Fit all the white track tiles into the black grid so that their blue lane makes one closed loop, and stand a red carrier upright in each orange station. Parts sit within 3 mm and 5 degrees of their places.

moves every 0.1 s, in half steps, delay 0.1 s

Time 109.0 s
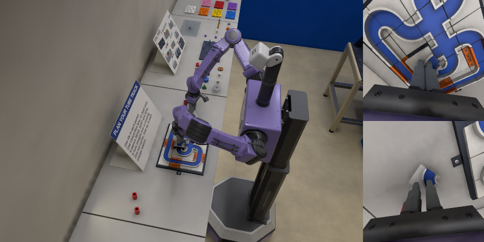C547 R529847600500600500455500410015e582749649 L510845537500600500557500418006e527745468

hold
hold
R500512500 L498504500
R502524500 L498510498
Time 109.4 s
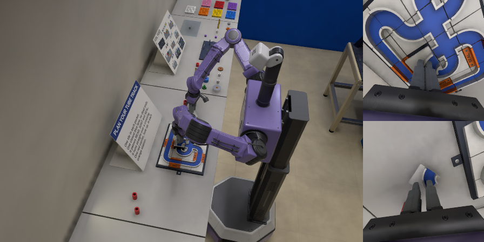C547 R529848600500600500455500410015e582749648 L510845537500600500557500418006e527745468

R502532498 L500520498
R500530498 L500526498
R500526500 L500530500
R500520500 L500528502
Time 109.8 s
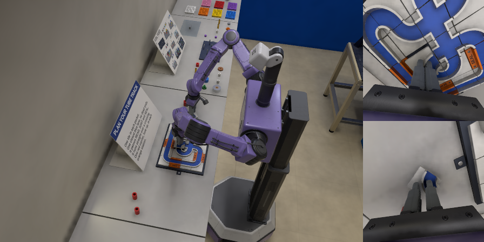C547 R529853600500600500455500411015e579750648 L510849537500600500557500418006e526747469

R500514500 L500524500
L500520500
R500502500 L500514498
hold
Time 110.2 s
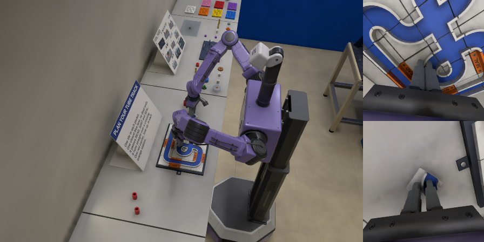C547 R529855600500600500455500411015e578751647 L510853537500600500557500418006e525748471

hold
R500498500500500500485
hold
hold
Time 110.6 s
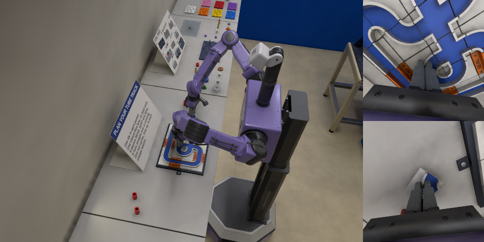C547 R529855600500600500455500411006e579751647 L510853537500600500557500418006e525748471

hold
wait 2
L500500500500500500510
hold
L500500500
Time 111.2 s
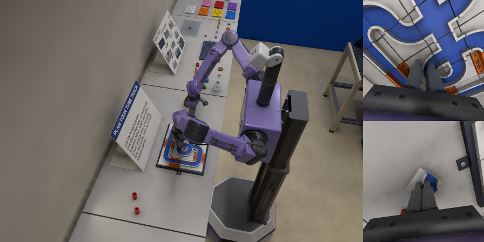C547 R529854600500600500455500411005e579751647 L510853537500600500557500418016e525748471

hold
R500482500e509498504 L500482500e500496492
R500452500e524486507 L500450500e509482482
R503436493500502500500e527478505 L494434491500506500500
R509446486500506500500 L485442475500514500500
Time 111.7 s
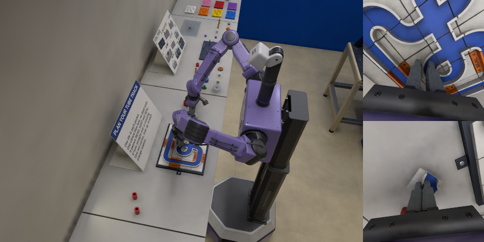C547 R529850600500600500455500411005e582749648 L510849537500600500557500418016e526746468

R515466472500512498500 L470462451500526498522
R517478462500516498500 L453474430500534498500
R517482452500520498500 L439480410500540500500e507520413
R523484444500520500500 L432480398500542500500e511526406
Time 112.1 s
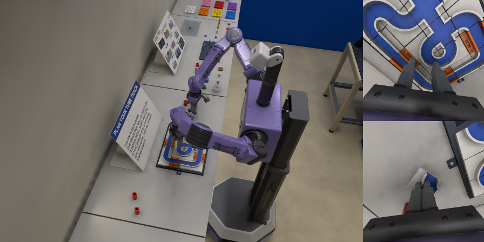C547 R531844595500600500449500414005e582745646 L504842528500600500544500410038e528746456

R526486439500520500500 L429482392498542500500e515532403
R528490439500520500500 L429484390498542500500
R526492439500522500500 L427490390498542500500
R524496440500522500500e476476460 L424494389498542500500
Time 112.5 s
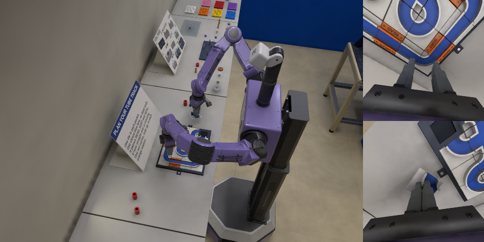C547 R535842585500600500439500421005e578739639 L492839510500600500520500402038e530752441

R524498440500520500500 L426498389500542500500
R526502439500520500500 L426502389500542500500e517540445
R527504441498520500500 L427506390500542500500e513542454
R527506441498520500500 L427508390498542500500e509540465
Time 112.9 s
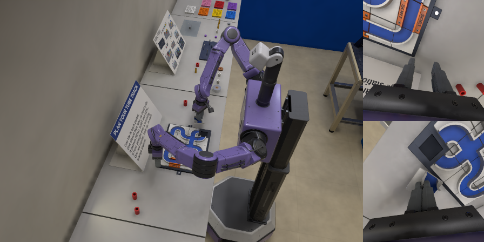C547 R540841575500600501429501429005e574735631 L479838491500600501495501400038e534758431

R525508442498520500500 L426512389498542500500e507534474
R525510444500520498500 L425516391498542502500e502536481
R521512451500520500500 L427520392498542502500e498536488
R518514460500518500500 L432524398498542502500
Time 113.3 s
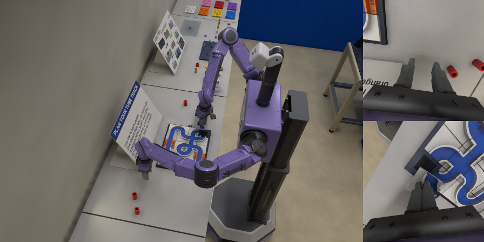C547 R544843565500600501421500438005e569732621 L467841472500600501470501405038e534765427

R513514473498514500500 L441524410498540500500
L451524428500536500500
L466518454500528502500
L481510477
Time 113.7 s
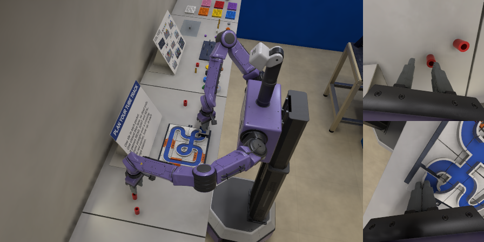C547 R546845560500600500417500444005e567731617 L457845457501600500449501414038e532769428

L493504493498506502500
hold
R500500500
hold
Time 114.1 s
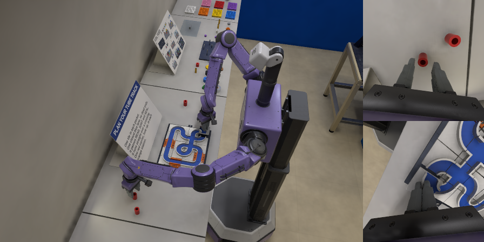C547 R546845561500600500417500444005e567732617 L455846455500600500445500417038e532770428

hold
hold
L500498502
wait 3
R500504500 L500510502
R500510500 L500522502500502500500
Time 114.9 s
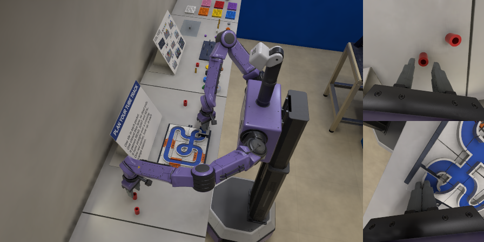C547 R546845561500600500417500444005e567732617 L455846455500600500445500416038e532770428

R500520500 L500534500
R500528500 L500538500
R500530500 L500536500
R500528500e483514489 L500528500
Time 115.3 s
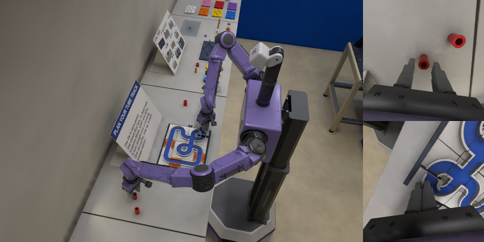C547 R546849561500600500417500444005e565733615 L455851455500600500444500417038e531772429

R500524500e484514491 L502518500
R500520502e488512492 L502508500
R500514502e493506493
Re495504497
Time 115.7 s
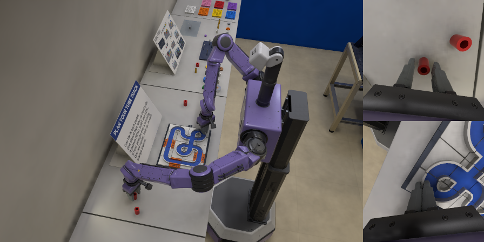C547 R546853561500600500417500444005e562735613 L455854455500600500444500417038e531773430

hold
L500500500500500500462
hold
hold
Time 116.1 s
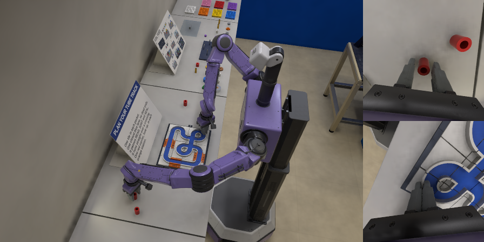C547 R546853561500600500417500444005e562735613 L455854455500600500444500417023e531773430

hold
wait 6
R500502500500500500510
hold
hold
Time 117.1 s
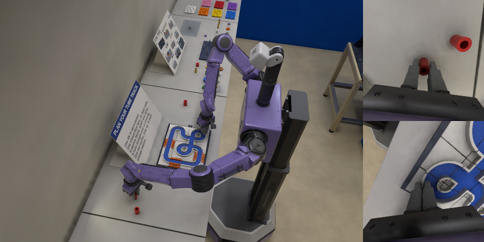C547 R546853561500600500417500444015e562735613 L455854455500600500444500417023e531773430

hold
R500482500 L500482498e503500495
R500450500 L500450498e510488490
R497434507500494500500 L504432509500504500500
